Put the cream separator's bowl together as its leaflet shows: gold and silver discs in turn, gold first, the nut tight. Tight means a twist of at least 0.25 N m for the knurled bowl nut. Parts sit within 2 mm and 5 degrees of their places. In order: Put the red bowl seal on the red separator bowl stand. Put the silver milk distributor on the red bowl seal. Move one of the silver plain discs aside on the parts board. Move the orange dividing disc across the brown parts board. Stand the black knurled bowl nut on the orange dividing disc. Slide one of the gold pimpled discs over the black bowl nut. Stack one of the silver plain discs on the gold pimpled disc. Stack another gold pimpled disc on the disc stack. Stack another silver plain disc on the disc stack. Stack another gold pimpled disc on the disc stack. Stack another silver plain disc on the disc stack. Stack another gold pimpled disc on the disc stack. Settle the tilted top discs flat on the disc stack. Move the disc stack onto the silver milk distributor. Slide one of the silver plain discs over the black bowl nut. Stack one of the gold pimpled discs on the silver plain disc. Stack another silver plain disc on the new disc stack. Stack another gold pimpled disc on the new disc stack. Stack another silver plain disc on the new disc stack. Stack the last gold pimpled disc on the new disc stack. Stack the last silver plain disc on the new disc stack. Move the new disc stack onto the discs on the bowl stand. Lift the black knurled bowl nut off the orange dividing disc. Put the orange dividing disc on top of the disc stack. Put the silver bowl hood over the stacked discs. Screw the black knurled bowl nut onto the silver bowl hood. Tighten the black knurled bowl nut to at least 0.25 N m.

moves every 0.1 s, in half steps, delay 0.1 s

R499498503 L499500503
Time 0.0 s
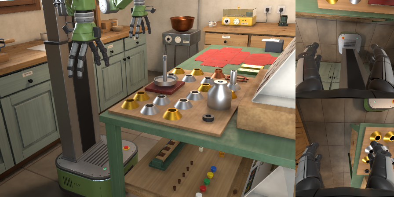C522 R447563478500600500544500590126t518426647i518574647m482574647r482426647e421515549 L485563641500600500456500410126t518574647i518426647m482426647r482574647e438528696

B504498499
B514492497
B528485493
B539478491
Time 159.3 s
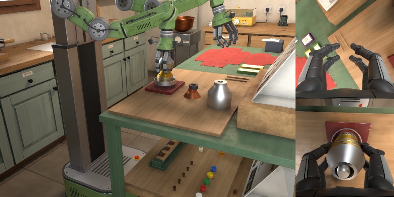C522 R514594572495600495542507590049t518465647i518529646m482528646r482472646e442545572 L592570594530594483413520455026t519521646i518479646m482479647r482521646e505529638

hold
R497502499t500501500i500499500m500499500r500501500
R497508499497500499500t500501500i500499500m500499500r500501500
R497508499t500499500i500501500m500501500r500499500
R498506501t500498500i500502500m500502500r500498500
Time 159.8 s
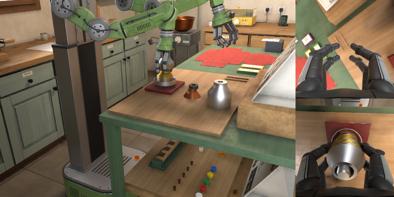C522 R514595572495600495542507590049t518464647i518530646m482528646r482472646e441546572 L592570594530594483413520455026t519521646i518479646m482479647r482521646e505529638

R497504499t500497500i500502500m500502500r500497500
R497502499t500497500i500503500m500503500r500497500
R497500499t500492500i500512500m500513500r500487500
Rt500487500i500519500m500521500r500480500
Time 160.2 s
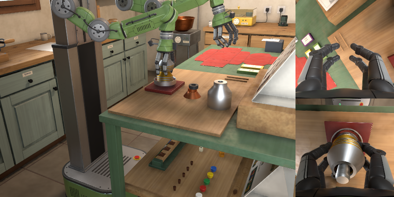C522 R514596572495600494542508590055t518462647i518532646m482531646r482468646e441546572 L592570594530594483413520455026t519521646i518479646m482479647r482521646e505529638

R498496501501500497500t500488500i500522499m500524499r500479499
R498494501504500495500t500494500i500514500m500515499r500489500
R497492502507500496500t500499500i500504500m500504500r500498500
R497486502508500495500i500497500m500497500
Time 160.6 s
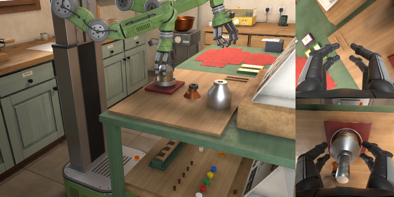C522 R514595572497600495542506590089t518449647i518554646m482554646r482448646e440546572 L592570594530594483413520455026t519521646i518479646m482479647r482521646e505529638

R497468502507500496500m500495500
R497450502505500497500i500497500m500496500
R498444501503500498500
R498454501
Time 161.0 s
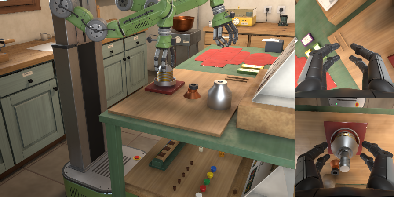C522 R514589573500600500543500590086t518450647i518551646m482551646r482450647e439545571 L592570594530594483413520455026t519521646i518479646m482479647r482521646e505529638

R498472501
hold
R497498499
hold
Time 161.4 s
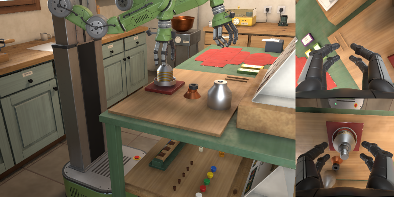C522 R514583573500600500543500590085t518450647i518551646m482550646r482450647e440542571 L592570594530594483413520455026t519521646i518479646m482479647r482521646e505529638

hold
hold
R518494491t500504500i500494500m500494500r500505500 L490502492496480505500t500506500i500493500m500494500r500507500
R539484480499498498500t500510500i500488500m500488500r500511500 L482506483489460509500t500511500i500488500m500488500r500512500
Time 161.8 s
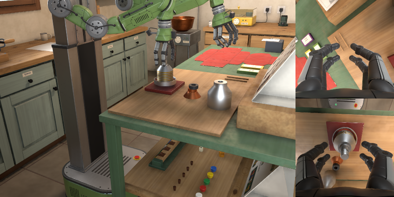C522 R514583573500600500543500590085t518450647i518551646m482550646r482450647e440542571 L592570594530594483413520454026t519521646i518479646m482479647r482521646e505529638

R553462467498490497500t500510500i500487500m500488500r500512500 L473512472483436515500t500511500
R549446458495478496500t500508500i500495500m500495500r500505500 L466518465479418520500
R527454445490450492500t500505500i500496500m500496500r500505500 L460518459478406521500i500497500
R501478438486422490500t500499500i500493500m500493500r500507500 L459518457478402521500
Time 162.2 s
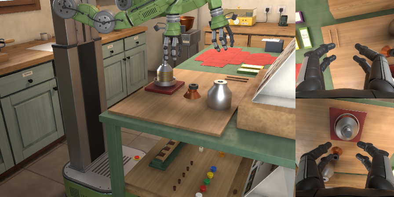C522 R525575565502600498532501595063t518460647i518539646m482539646r482460647e449537570 L586573588526595486444503417049t519533646i518468647m482468647r482532646e505530635

R483496438482408490500t500499500i500492500m500492500r500509500 L457516458479402520500
R478504438479404489500t500502500i500499500m500499500r500501500 L457516458479402520500
R477512441476406491500m500503500 L460518459481402519500
R477516444474408495500 L460520459483402518500
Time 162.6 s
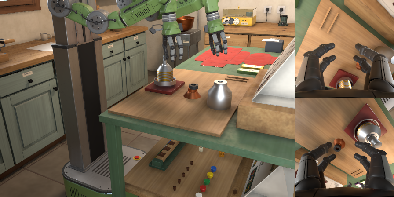C522 R522575552513599491469513594057t518462647i518534646m482534646r482466647e443537568 L578577579521597488512486402050t519533646i518467647m482467647r482533646e503533631

R474520450470408497500r500498500e444508502 L462520458484400517500
R470524452467408500500 L462520458484400517500
R467528455465408501500 L460518459486400516500
R464530457463410504500 L460518462486400516500
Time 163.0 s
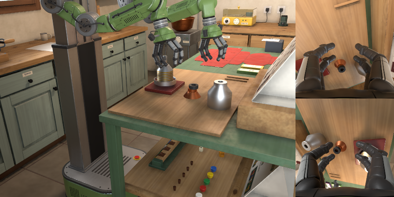C522 R517579541523595482419530551057t518463647i518536646m482537646r482464647e431539568 L570582571516598491574482435050t519533646i518467647m482467647r482533646e502535626

R463534459461412505500 L460518459488400515500
R462536462458414508500 L460520459491398515500
R461538463456414509500 L461518460492398514500
R457540465452416511500 L461518460491398512500
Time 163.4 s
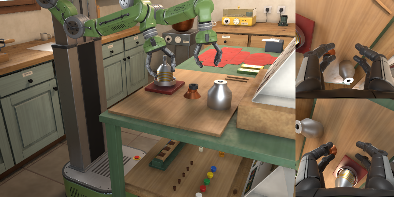C522 R510586533533591473406530485057t518463647i518536646m482537646r482463647e418542571 L562586562511599494599489502050t519533646i518467647m482467647r482533646e502536621

R457542468451418512500 L460518459493400511500
R459544472454426512500 L461518460495400510500
R468544480464444511500 L461518460497398511500
R480540487474464507500 L461520460497398511500
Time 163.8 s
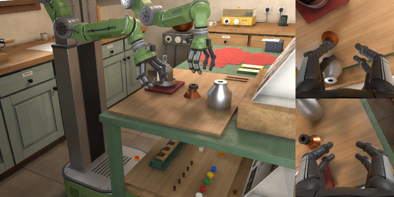C522 R502595526542584466428508431057t518463647i518536646m482537646r482463647e406543576 L554590554506600497574497567050t519533646i518467647m482467647r482533646e501537616

R490524495485482502500 L463520459498400508500
R494510499 L464522461500404507500
L470524471500424507500
L479526482500448504500
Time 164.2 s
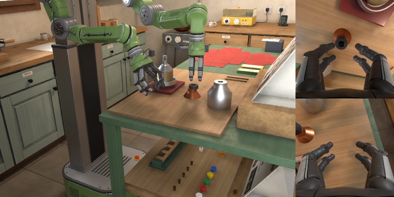C522 R500599524545582464437500422057t518463647i518536646m482537646r482463647e402544578 L546595545501600500515500599050t519533646i518467647m482467647r482533646e501535609

L490518495498474501500
L496506500
hold
hold
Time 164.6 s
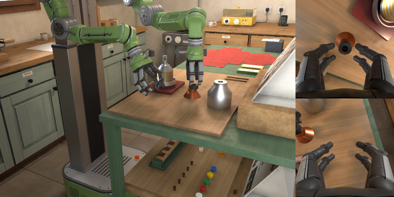C522 R500599524545582464437500422057t518463647i518536646m482537646r482463647e402544578 L544598544500600500498500600050t519533646i518467647m482467647r482533646e500536608

hold
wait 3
R500498504 L500498504
hold
hold
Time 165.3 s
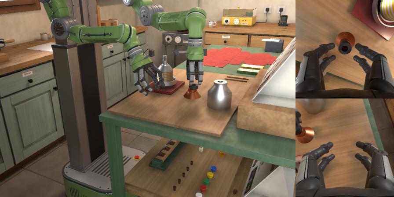C522 R501599524545582464437500423057t518463647i518536646m482537646r482463647e402544578 L544598544500600500498500600050t519533646i518467647m482467647r482533646e500536608

hold
L499510503t500495500i500505500m500506500r500495500
L499520503t500489500i500511500m500511500r500489500
L499526503t500488500i500512500m500512500r500488500
R500500500 L501524502500500500500t500495500i500504500m500504500r500496500
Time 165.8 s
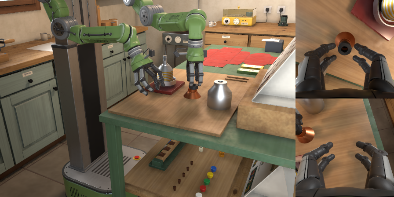C522 R501599524545582464437500423057t518463647i518536646m482537646r482463647e402544578 L544600544500600500498500600041t519529646i518471647m482472647r482529646e500536608

L499516503t500496499i500506498m500507498r500494498
R499498503 L499510503t500494498i500509497m500510497r500491497
Lt500495499i500508498m500508498r500492498
L499502503i500505499m500504499r500496499
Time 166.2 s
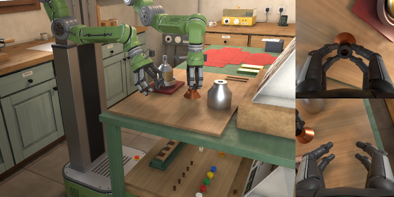C522 R501600524544582464437500423057t518463647i518536646m482537646r482463647e402544578 L545604544500600500498500600026t519521646i518479645m482481646r482520645e501536608

R498500501 L498500504i500505499
R503498501 L499496506i500506499m500504499r500496499
R527496498 L501478516t500496498i500507498m500506498r500495499
R553490498 L505460535t500497499i500506499m500504499r500496500
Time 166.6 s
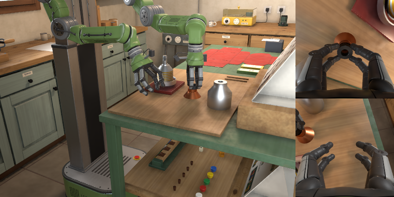C522 R501599524545582464437500423057t518463647i518536646m482537646r482463647e402544578 L545604544500600500498500600025t519521646i518480646m482481646r482519645e501536608

R585476515 L514458576t500496499r500496499
R605464540 L522470616i500507498m500505499r500494499
R618462561 L526476640t500494498i500508497m500506498r500493498
R617470571 L526478644m500507498
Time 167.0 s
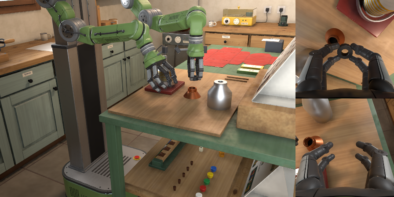C522 R517596527544582464437500423057t518463647i518536646m482537646r482463647e415545572 L547597558500600499498501600025t519521646i518480646m482481646r482519646e498542618

R615486572 L526478644
R607506566 L524478641
R571530543 L525478638i500508498m500506498
R532544520502498499500 L523478632
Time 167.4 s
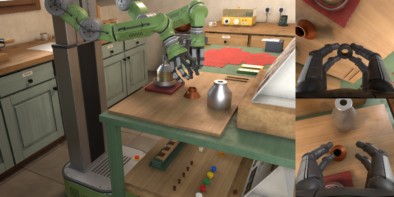C522 R541593540544582463436499423057t518463647i518536646m482537646r482463647e436544569 L553592586500600498498502600024t519521646i518480646m482482646r482519646e494548635

R504536507e504510500 L518482609503498501500e490488541
Re502510499 L511486578
L505492542
hold
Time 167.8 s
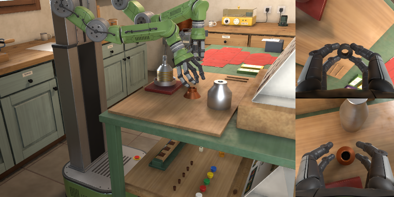C522 R545599543544582464437500422057t518463647i518536646m482537646r482463647e440546570 L558589609500600499497501600024t519521646i518480646m482482646r482519646e491547644

L501500502503500501500
hold
L497498499
Lt499496499i500507498m500504499r500495498
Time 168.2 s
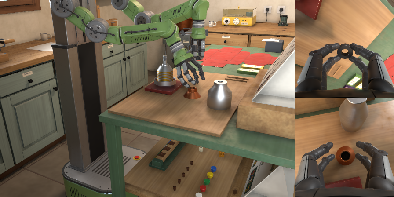C522 R545599543544582464437500422057t518463647i518536646m482537646r482463647e440546570 L558589610500600500497500600024t519521646i518480646m482482646r482519646e492546644

Lt499497499i500505499m500502500r500497499
hold
hold
R496500498 L499498498m500504499
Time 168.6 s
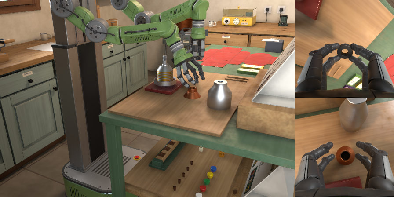C522 R545599543545582464437500422057t518463647i518536646m482537646r482463647e440546570 L558589610500600500497500600025t518521646i518480646m482481646r482519646e492546644

hold
R497498499
hold
hold
R500508500t500506500i500495500m500495500r500506500
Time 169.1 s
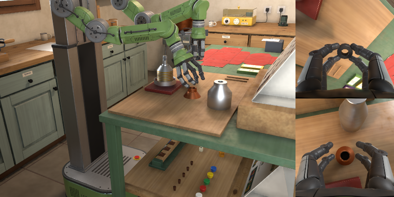C522 R545599543545582464437500422057t518463647i518536646m482537646r482463647e440546570 L558589610500600500497500600025t518521646i518480646m482481646r482519646e492546644

R500520500t500512500i500489500m500489500r500511500
R500526500t500513500i500488500m500488500r500512500
R498524501t500506500i500489500m500488500r500511500
R498516501t500505500i500495500m500495500r500505500
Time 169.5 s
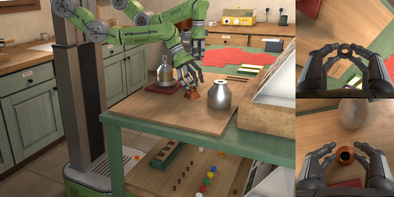C522 R545603543544582464437500422039t518474647i518528646m482529646r482472647e440547570 L558589610500600500497500600025t518521646i518480646m482481646r482519646e492546644

R497508502t500502500i500499500m500499500r500501500
R497504499t500505498i500497499m500494498r500506498
R497504499t500508497i500491497m500488496r500512496
Rt500511496i500485495m500482494r500518494
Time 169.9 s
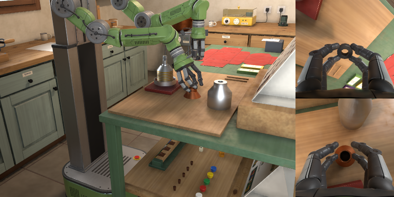C522 R545605543545582464437500422029t518478647i518523646m482526647r482475647e440548570 L558589610500600500497500600025t518521646i518480646m482481646r482519646e492546644

R498494501m500483495
R498474501
R498448501t500491503i500510504m500496500r500503500
R497416499m500495501r500504500
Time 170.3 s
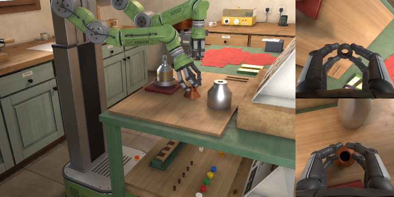C522 R545604543544582464437500422005t518489643i518509642m482525646r482476646e440547570 L558589610500600500497500600025t518521646i518480646m482481646r482519646e492546644

R497390499t500492503r500505500
R497374502m500493500r500506500
R493372507498498501500m500492499r500507499
R474386526499490503500r500508498
